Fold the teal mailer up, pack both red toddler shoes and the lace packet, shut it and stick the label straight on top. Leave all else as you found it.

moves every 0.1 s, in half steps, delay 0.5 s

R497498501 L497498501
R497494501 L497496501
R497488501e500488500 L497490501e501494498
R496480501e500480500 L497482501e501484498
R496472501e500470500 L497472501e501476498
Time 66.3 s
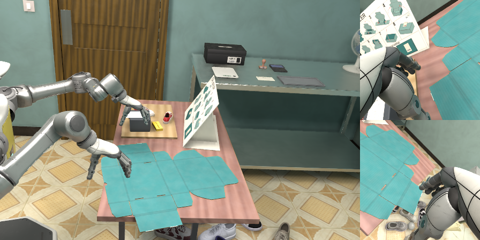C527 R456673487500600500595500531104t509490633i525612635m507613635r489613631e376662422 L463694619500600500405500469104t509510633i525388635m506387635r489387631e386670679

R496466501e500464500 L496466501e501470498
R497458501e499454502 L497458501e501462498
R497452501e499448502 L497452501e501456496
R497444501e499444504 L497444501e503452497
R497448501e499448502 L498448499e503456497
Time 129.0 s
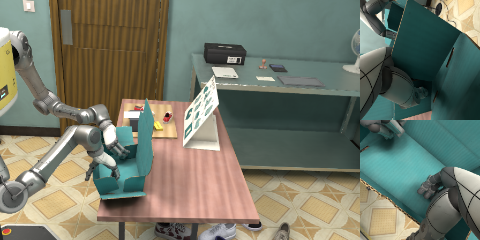C527 R437721540469595494589531533084t510497634i525597635m507596635r489596632e379689468 L456720587568573506492500600000t518455632i524441636m506444633r489447630e346691651

Ri500495500m500495500r500495500 Lt505460476
Ri500495500m500495500r500495500 Lt505460476
Ri500495500m500495500r500495500 Lt505460476
Ri500495500m500495500r500495500 Lt504460476
Ri500495500m500495500r500495500 Lt504460476
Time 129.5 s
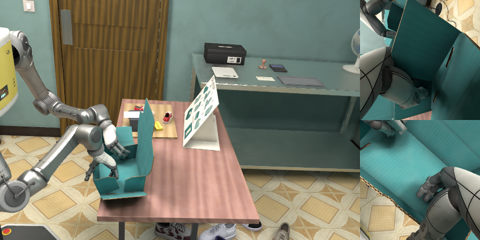C527 R437721540468595492589532533075t510497633i525588635m506588635r489588631e379689468 L456720587568573506492500600000t518455632i524441636m506444633r489447630e346691651

Ri500495500m500495500r500495500 Lt504460476
Ri500495500m500495500r500495500 Lt504460476
Ri500495500m500495500r500495500 Lt504460476
Ri500495500m500495500r500495500 Lt504460476
Ri500495500m500495500r500495500 Lt504460476
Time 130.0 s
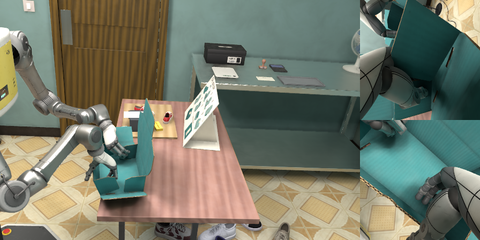C527 R437721540468595492589532533066t510497633i525579635m506579635r489580631e379689468 L456720587568573506492500600000t518455632i524441636m506444633r489447630e346690651

Ri500495500m500495500r500495500 Lt504460476
Ri500495500m500495500r500495500 Lt504460476
Ri500495500m500495500r500495500 Lt504460476
Ri500495500m500495500r500495500 Lt504460476
Ri500495500m500495500r500495500 Lt504460476
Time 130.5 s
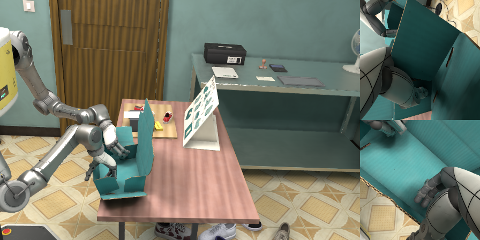C527 R437721540468595492589532533059t510497633i525572635m506572635r489572631e379689468 L456720587568573506492500600000t518455632i524441636m506444633r489447630e346690651

Ri500495500m500495500r500495500 Lt504460476
Ri500495500m500495500r500495500 Lt504460476
Ri500495500m500495500r500495500 Lt504460476
Ri500495500m500495500r500495500 Lt504460476
Rt501517501i498493497m500497498r500495500 Lt504460476
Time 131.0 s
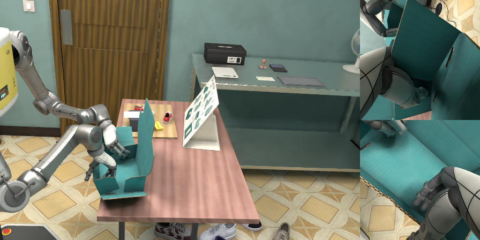C527 R437721540468595492589532533051t510497633i525564635m506564635r489564631e379689468 L456720587568573506492500600000t518455632i524441636m506444633r489447630e346690651

Rt502537499i497485492m500494495 Lt504460476
Rt504552492i495479487m499490493 Lt504460476
Rt501539493i495478487 Lt504460476
Rt501533487i491472486m499486496r500498500 Lt504461476
Rt499525489r500497500 Lt504461476
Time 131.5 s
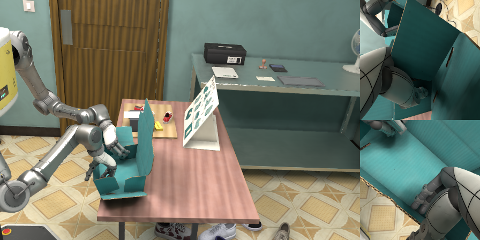C527 R437721540468595492589532533039t510500634i525556635m506556635r489556631e379689468 L456720587568573506492500600000t518455632i524441636m506444633r489447630e346690651

R492502498499504502500t499527488 L494512498499492504500t503461476
R489502496499508502500t499529487 L491514495499482502500t503461476
R483502494499512502500t498530487 L495514496500488500500t503461476
R481502494499516502500t498530487m499491495 L503512499501504498500t503461476
R482502496499516504500t497529488i493479487 L509512505501512498500t503461477
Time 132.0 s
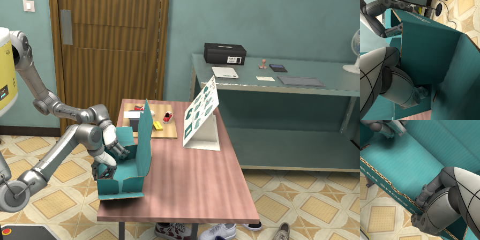C527 R438720540469595493589532533000t516533632i524549633m506547631r489553631e379689468 L456720587568573505492500600000t518455632i524441636m506444633r489447630e346690651

R486502498499514504500t497529488 L512512508500512500500t503461477
R490502497t496529488 L509514505499508502500t503461477m500510496r500508496
Rt496529488 L507512504t503461477
R494502494499500504500t495529487 Lt503461477i495527486
Rt495529487 Lt503461477
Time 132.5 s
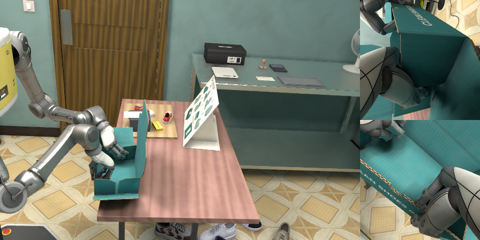C527 R435720540469595497592531522000t516532632i524547633m506546632r489551631e375691470 L455720586571570507490500599000t518455632i524442636m506443634r489445631e344692648

Rt494529487 Lt503461477
Rt493529488i493480488 Lt503461477
Rt493529488 L503514505502498501500t503461477
Rt492529488 L498514508501498496500t503461477
Rt492529487i493481488m499490494 L492514510501498492500t503461477
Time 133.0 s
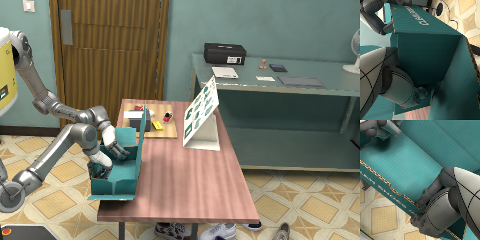C527 R434720540469595498593531519000t516532632i524547633m506546632r489551631e374692471 L456720586572570504494501600000t518455632i524442636m506443634r489444631e346690651

Rt491529488i493481489 L490512511500496487500t503461477i495526486
Rt495519494i496488493m499494496 L489512509502496488500t503461476
Rt498505499i499497499m500499500 Lt503460476r500510495
R497502497t500501500i500501500m500501500 Lt503460477i495525487
Rt500500499m500501500r500501500 Lt503461477
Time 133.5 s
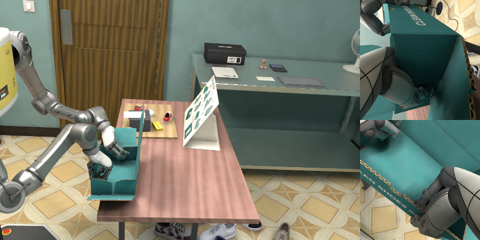C527 R434720540469595498593531519000t516531632i524546633m506546632r489551631e374692471 L455721587575566505494500600000t518455633i524443636m506443634r489443631e343691651

Rt500500499i500501500m500502500r500502500 Lt503461477r500511494
Rt500500499i500502501 Lt503460477
Rt500498500i501506502m500504501r500504500 Lt503460477
Rt499494501i502515501m500512502r500509500 Lt503460477
Rt498491502i502523501m501519502r500516500 Lt503460476
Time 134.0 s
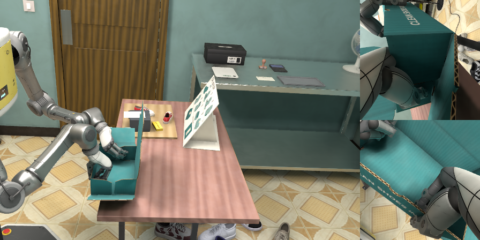C527 R434721540468595498593532519002t515529632i524547633m506547632r489552631e374692471 L454721587577563506492500600000t518455633i525443636m506443634r489443632e339692650

Ri501531499m500516501 Lt503460476
Rt499497501i500516500m500514501r500511500 Lt503460476
Rt500501501i499504501r500507500 Lt503460476
Rt500502501i500496501m500505501 Lt503460476
Rt500503501 Lt503461476i495524487
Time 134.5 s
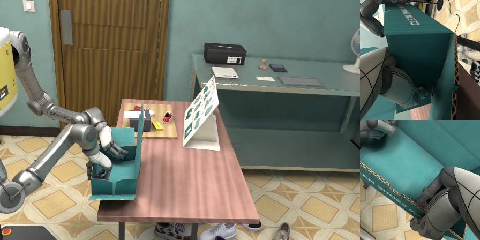C527 R433721539467594498593533519026t514522633i525565635m507563634r489565631e374692471 L454721587577563506492500600000t518455633i524443636m506443634r489444631e339692650

R500486500t500497500i500503500m500506501r500506500 Lt503461476
R500446500t499493500i500508500m500509500r500509500 Lt503461476
R501412503501496496500t498490499i500511500m500511500r500511500e538486506 Lt503461477
R502408507505484491500t498490500i500511500m500510500r500510500 Lt503461477
R503424509506474487500t499494500 Lt503461477m499510495
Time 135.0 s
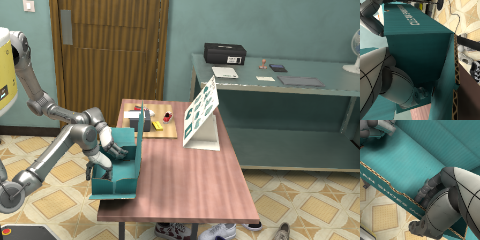C527 R433721539467594498593533519036t514522634i525574635m506574635r489574631e374692471 L454721587577563506492500600000t518455633i525443636m506443634r489444631e339692650

R505444510507468485500t500498500 Lt503461477
R506460506508466484500t500501500 Lt503461477
R509470499508466484500t500502500 Lt503461477m500511495
R514474483508468484500t500503500 Lt503461477
R519478462506468481500 Lt503461477
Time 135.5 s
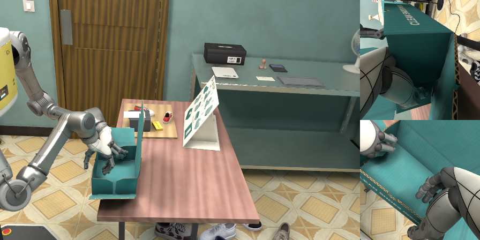C527 R434703541473596498592526529062t512510634i525588635m506587635r489588631e381689470 L454721587577563506492500600000t518455633i525443636m506443634r489444631e339692650

R524484439504468480500 Lt503461477
R530488421501468477500 Lt503461477r500511494
R534488410499470477500 Lt503461477
R534488404499470477500 Lt502461477
R534490404501470479500 Lt502461477
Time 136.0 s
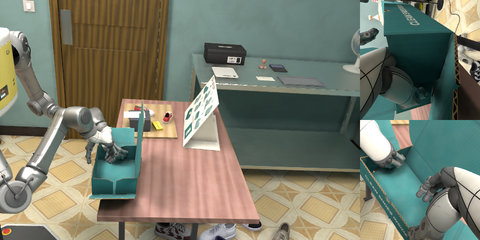C527 R438695538489599497582510556060t512512634i525589635m506588635r489589631e383684459 L454721587577563506492500600000t518455633i525443636m505443634r489444631e339692650

R534490404499470479500 Lt502461477
R535490406499470477500 Lt502461477
R534490408499470477500 Lt502461477
R531492411499470477500 Lt502461477
R530494421495470475500 Lt502461477
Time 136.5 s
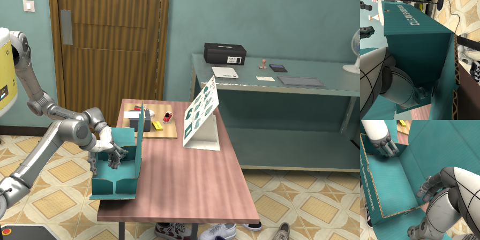C527 R447692515510599497563496577060t512513634i525589635m506588635r489589631e375673433 L454721587577563506492500600000t518455633i525443636m505443634r488444631e339692650

R526498435491472476500e482446458 Lt502461477
R524500447489474475500 Lt502461477m500511494r501512494
R521502454487474475500 Lt502461477
R520502458487474475500 Lt502461477
R518502459487474475500 Lt502461477i495524488r502512493
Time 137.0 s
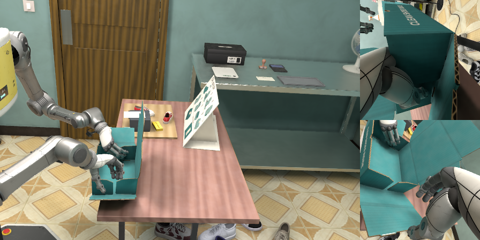C527 R457690490533594501535486592060t512513634i525589635m506588635r489589631e366654413 L454721587577563506492500600000t518455633i525443636m505443634r488444631e339692650

R518504459487474475500 Lt502461477m500510495
R519504460485474474500 Lt502461477
R520502458485474474500 Lt502461477i496525487r500511494
R516516463489478477500 L499510504499500496500t502461477
R509554480494488485500 Lt502461477
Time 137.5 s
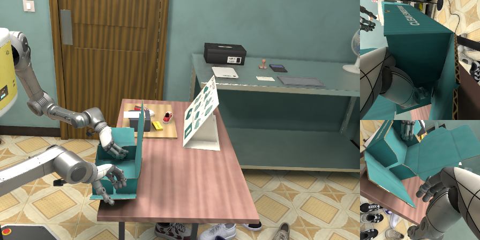C527 R464690478553585502510491599060t512513634i525589635m506588635r489589631e364643406 L454721587577564506492500600000t518455633i524442636m506443634r488445631e339692650

R502592494497496495500 Lt502461477
R499610502 Lt501461477
R497598503 Lt501461477
R497556503 Lt501461477
R497518501 Lt501461477
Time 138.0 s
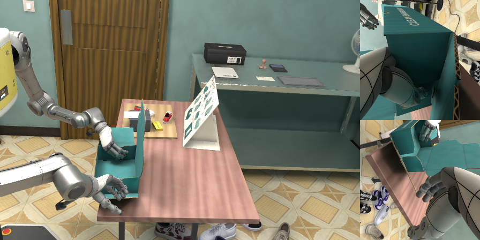C527 R468698469567574506492499600060t512513634i525589635m506588635r489589631e363638404 L454721587577563506492500600000t518455633i524442636m507443634r488445631e339692650

Lt501461477r501511493
Lt501462477
Lt501462477
Lt501461477
R499496502 Lt501462477
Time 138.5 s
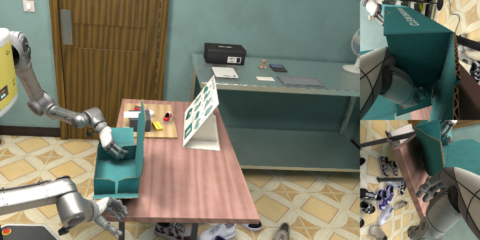C527 R468715469567574505492500600060t512513634i525589635m506588635r489589631e363648409 L454721587577564506492500600000t518455633i524442636m507443634r488445631e339692650

Lt501462477
R499496504 Lt501462477
Lt501462478i496524488
Lt501462478
Lt501462478
R506482519500498500500 Lt501462478
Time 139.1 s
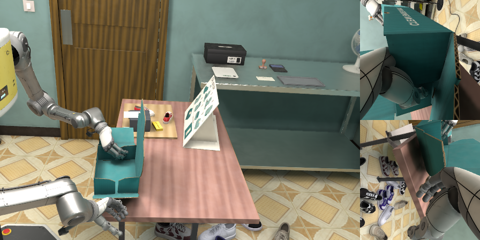C527 R468714469567574505492500600060t512513634i525589635m506588635r489589631e363648409 L454721587577564506492500600000t518455633i524442636m507443634r489445630e339692650

R513460544500494500500 Lt501462478
R518444561500492500500 Lt501462478
R519442565500492500500 Lt501462478
R514442566500492500500m500501500 Lt501462478
R507444568 Lt501462478
R500446571 Lt501462478
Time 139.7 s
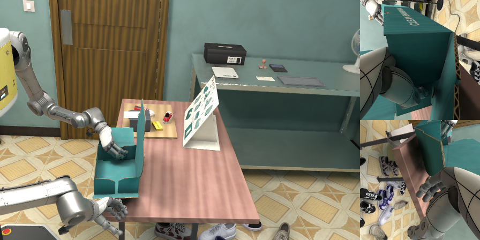C527 R469712472567574506491500600060t512513634i525589635m506588635r489589631e365648409 L454721587577564506492500600000t518455633i524442636m507443634r489445630e339692650

R492452575 Lt501462478
R489460578 Lt501462478
R486468582 Lt501462478
R485476585e525546544 Lt501462478
R484484587e525550552 Lt501462478r500510494
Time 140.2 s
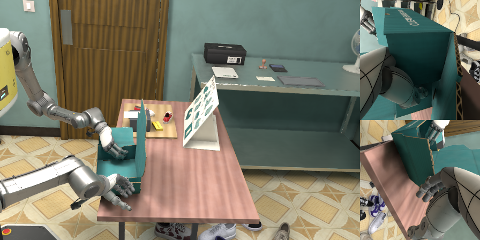C527 R473698488566575510485500599060t512513634i525589635m506588635r489589631e374649413 L454721587577564507492500600000t518455633i524442636m507443634r489445630e339692650

R486494588e526550557 Lt501462478
R486502586m500501500e524550561 Lt501462478
R486520582500498500500e518552561 Lt501462478
R486536575 Lt501462478
R488554561 Lt501462478
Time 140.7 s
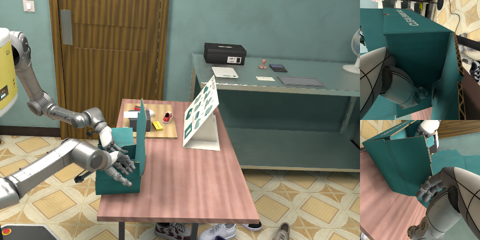C527 R470690509566575510486500599060t512513634i525589635m506588635r489589631e380659422 L454721588577564506492500600000t518455633i524442636m507443634r489446630e339692650

R491568547 Lt501462478
R493572529i500506500 Lt501462478
R496566513i501504500m500499500r500499500 Lt501462478
R498558499t500502500i501500500r500498500 Lt501462478
R499554489t500509500i500493500m500497500r500494500 Lt501462478m499511495
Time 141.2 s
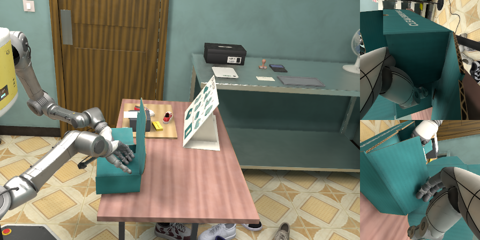C527 R467694529566575510485500599058t512513634i525585635m506589635r489589631e384671437 L454721588577564506492500600000t518455632i524442636m507443634r490446630e339692650

R500544487494500498500t501522497i499486499m500494499r500494500 Lt501462478
R501530492486500498500t501523496i500486499m500494499 Lt501462478
R499520496480500496500t501514497i500488499m500494499 Lt501462478m499511494
R499520497480500498500t500513497i500489498m500493499r500495500 Lt501462478
R499520497480500498500t500514497i500490498m500493499r500492500 Lt501462478
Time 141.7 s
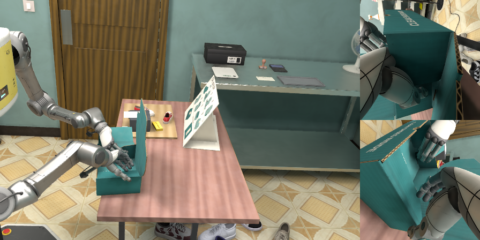C527 R466711534566575510485500599058t513514634i525588635m506588635r489588631e379677442 L454721588577564507492500600000t518455632i524442636m507443634r490446630e339692650

R499516497480500498500t500515497i500492499m500494500r500492500e506510521 Lt501462478m501512493
R496514499480500498500t500516496i500493499m500495500r500494500 Lt501462478
R497516497479500499500t500517496i500492499m500496500r500496500 Lt501462478m500511494
R499516496485502499500t500520494i500490498m500496499r500496500 L499510502t501462478m498509496
R501514492491502501500t501521493i500488497m500497499 Lt501462478
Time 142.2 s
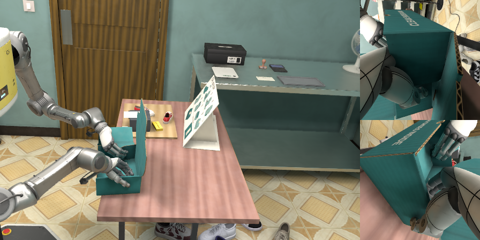C527 R467717531568573501485513598029t515530632i524572634m506578634r489580631e380678444 L454721588577564507492500600000t518455633i524442636m505444634r490446630e339692650

R502514488t502522493i500487497 Lt501462478m498510495
R502512486t502523493m500498500 Lt501462478m498511494
R501512485t502523492i500485496 Lt501462478
R502512488t502523492 Lt501462478m500512493
R502512488t502523491i500483495 Lt500462478m500513493
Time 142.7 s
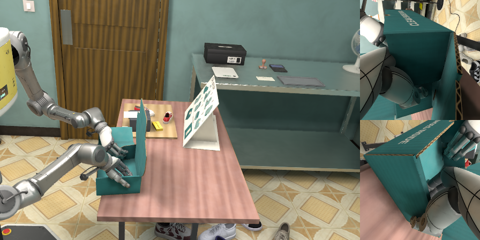C527 R467718531570571491486526596024t515531633i523571634m506571633r489570631e382680448 L454721588577564507492500600000t518455632i524442636m507443634r490446630e339692650

R502510488t502524490m500498499 Lt500462478m500512493
R501510485506500502500t502525490i500482495 Lt500462478m501513493
R501510484518500504500t502525490i500481494m500497499 Lt500462478m502514492
R501510484526502504500t502525490i500480494 Lt500462478m499510495
R503510484530502506500t502525490i499479494m500496499 Lt500462478
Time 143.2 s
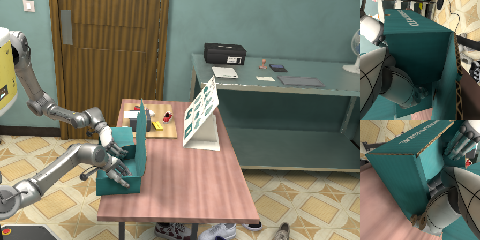C527 R467718530569572491485526595021t516534633i523573635m506569633r489570631e382679447 L454721588577564507491500600000t518455632i524442636m506444634r490446630e339692650

R502510486522502505500t502524490i498478493m500495498 Lt500462478m501513492
Rt502526489i498475492m500491497r500497500 Lt500462478m499511494
Rt502525489i498475491m499489497r500496500 Lt500462478m497509495
Rt502525489r500496500 Lt500462478
R496506499500500500500t502525488i496480492m499492497r499496500 Lt500463478m498510494
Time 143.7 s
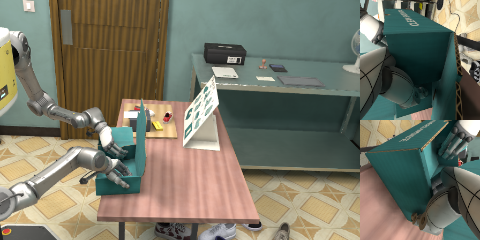C527 R467718529568574502485511598017t517538631i524572635m506570633r489570631e378677441 L454721588577564507492500600000t518455632i524442636m506443634r490445630e339692650

R496510499t501524489i496482493m500492497 Lt499478490i498514494m500506497r500505497
R497518501502498501500t500517494i497485495m500494499r500495498 Lt500498500i500501500m501501500r500501500
R497526501t499512496i499489496m500496499 Lt500501500i500499500m501500500r500499500
R497534501501498503500t500511496i500491497m500500501r500497499 Lm500499500
R499538502503498503500t500510497i500493498m500501501 L494500500t500500499i500500499r500499499
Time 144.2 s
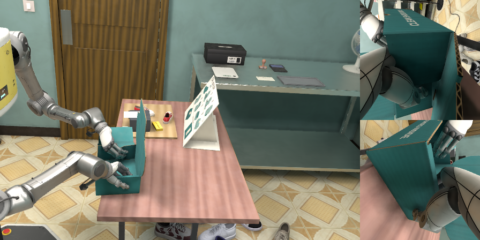C527 R467718528567574508485503599004t518544630i525563634m506564632r489565632e377677440 L454721588577564506492500600000t518455632i524442636m506443634r490446630e339692650

R499540502t500509497i500495499m500502501r500499500 L480476498i500499500m500499500
R499536502t500508498i500496499 L468452494t500503499i499496499m501496499r500496500e471502499
R496528499499500502500t500507498i500497499 L464438494t499508500i499492499m500493500r500491501e473502499
Rt500507498i500498499m500501500 L468434502499496502500t499506501i500496499m499496500r500494501e484500503
Rt500509498i500497499m501500500 L480422523498490512500t499506502i501496500m499494501r499493501e508496509
